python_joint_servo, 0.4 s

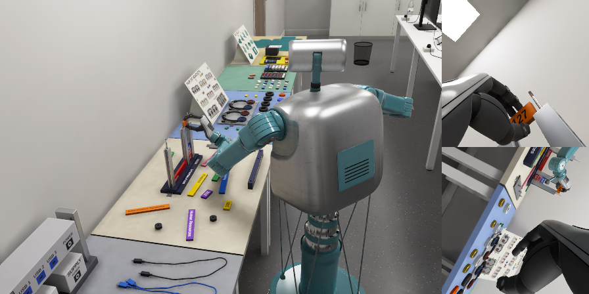R joints 0 68 -8 100 -38 15 20, 549 -413 132, 93 -17 -32, 17 98 -1, 27, tips 15 17 124, 15 76 125, 7 44 74. L joints 51 18 -59 66 96 91 -80, 653 277 232, 70 71 1, 0 1 -100, 22, tips 15 -28 124, 21 -65 125, 4 -65 125. Torso joints 265. Base. Camera -947 973 1005, 78 -42 -47, -51 -86 -6
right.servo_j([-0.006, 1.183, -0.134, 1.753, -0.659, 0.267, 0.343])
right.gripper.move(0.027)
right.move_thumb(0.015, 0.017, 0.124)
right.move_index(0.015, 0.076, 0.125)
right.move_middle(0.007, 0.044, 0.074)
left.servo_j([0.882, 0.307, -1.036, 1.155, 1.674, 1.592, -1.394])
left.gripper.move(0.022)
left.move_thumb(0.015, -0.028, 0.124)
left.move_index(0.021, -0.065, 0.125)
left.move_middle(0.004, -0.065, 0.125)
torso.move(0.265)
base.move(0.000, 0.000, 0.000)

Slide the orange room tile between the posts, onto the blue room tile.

right.move_thumb(0.016, 0.018, 0.124)
right.move_index(0.016, 0.076, 0.125)
left.servo_j([0.876, 0.292, -1.037, 1.115, 1.665, 1.597, -1.363])
left.gripper.move(0.007)
left.move_thumb(0.016, -0.048, 0.118)
left.move_index(0.021, -0.053, 0.122)
left.move_middle(0.004, -0.060, 0.123)
